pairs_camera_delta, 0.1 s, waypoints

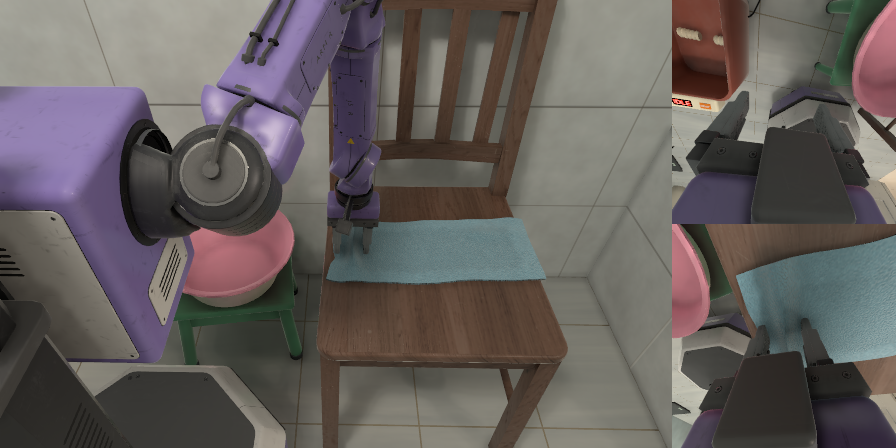R 31 42 945, 0 72 69, 100 2 -2, 47. L -567 9 960, 1 72 69, 100 1 -2, 94. Camera 1154, -1 -72 -69

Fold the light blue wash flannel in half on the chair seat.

R: position x=+3 y=+2 z=+1 rotation rx=-0.2 ry=+0.4 rz=-0.5 grip=-29 | L: position x=+0 y=+0 z=+0
